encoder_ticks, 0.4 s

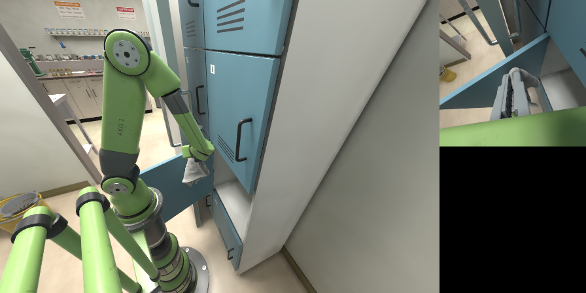R joints 22 17 143 -91 -68 -136, 275 90 1002, 22 77 -60, 96 -29 -3, 7. Camera 52 -409 1403, 49 66 -58, 80 -60 0
2302,2243,3673,1008,1276,503,7

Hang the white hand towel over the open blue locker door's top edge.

2336,2150,3640,912,1126,633,5
